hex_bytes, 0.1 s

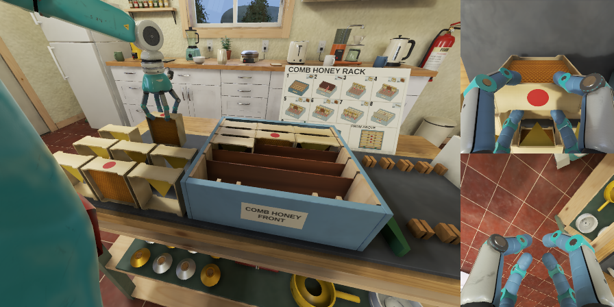R 468 147 -225, 3 100 0, 40 -1 92, 22, tips 0 -18 123, 18 0 123, 0 18 123, -18 0 123. L -221 215 545, 0 100 -1, 84 1 55, 55, tips 0 34 123, 34 0 123, 0 -34 123, -34 0 123. Base. Head 46 34. Camera 360, 0 56 83, 100 0 0

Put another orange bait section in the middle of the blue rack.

800800800800800800D338008008008008008008008008008008008007FE8006DD800800800ADE800800800800800800800800800800800800800800800800800
